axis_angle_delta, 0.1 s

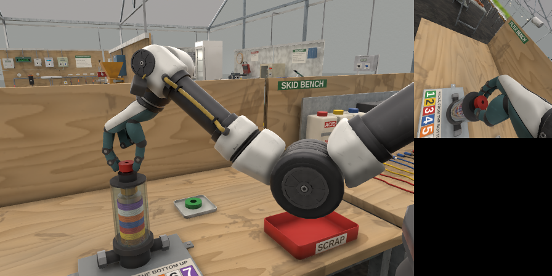R 617 -211 217, 0 -1 -100, 98 18 0, 26, tips 15 26 124, 24 67 126, 6 68 125, -10 41 57, -22 42 51. Base. Camera 227 232 413, 41 -88 -24, -91 -41 -1

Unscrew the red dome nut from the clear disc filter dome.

position: 0.0 -0.2 0.0; rotation: 0.02 0.00 1.00 29.0; gripper: 1.2; thumb: 0.0 1.0 -0.2; index: -0.1 -0.8 -0.2; middle: 0.0 -0.5 -0.2; ring: 0.0 0.2 -0.1; little: 0.0 0.0 0.0
base: 0.0 0.0 0.0
